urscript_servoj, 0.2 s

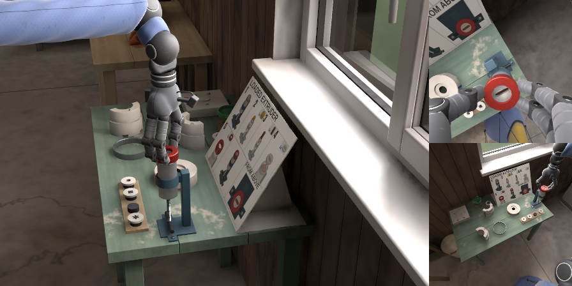R joints 26 140 -35 106 -78 42 -110, 313 -813 237, 0 0 -100, -97 -24 0, 49, tips 0 -36 176, 15 36 178, -15 36 178. Torso joints 406. Base. Camera -726 -1751 990, 70 53 -47, 60 -80 0
servoj([0.4556, 2.4369, -0.6030, 1.8453, -1.3611, 0.7249, -1.9173])
rq_move(173)
set_thumb([0.000, -0.036, 0.176])
set_index([0.015, 0.036, 0.178])
set_middle([-0.015, 0.036, 0.178])
set_torso([0.406])
set_base([0.000, 0.000, 0.0000])

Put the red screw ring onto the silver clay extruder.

servoj([0.4762, 2.4070, -0.5829, 1.8360, -1.4119, 0.7040, -1.4946])
rq_move(199)
set_thumb([0.000, -0.016, 0.171])
set_index([0.015, 0.020, 0.174])
set_middle([-0.015, 0.020, 0.174])
set_base([0.000, 0.000, 0.0002])
